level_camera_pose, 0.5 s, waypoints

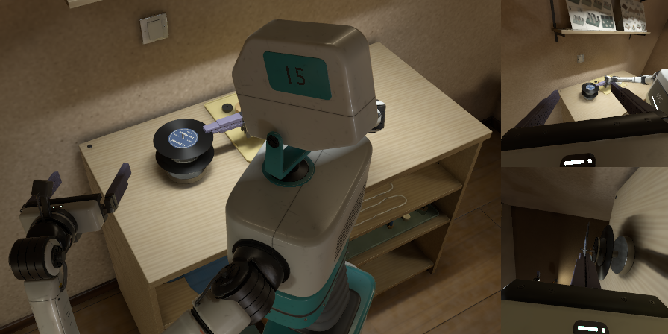R -131 1163 1309, -89 0 -46, 0 100 0, 1. L -304 798 772, 7 30 95, 98 -18 -1, 128. Base. Camera 2114, 0 71 70, 100 1 0
R467791577411500454500600500001 L424700443507530595598482499128 B500500500

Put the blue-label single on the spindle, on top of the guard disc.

R467798577411500454500600500000 L424699443
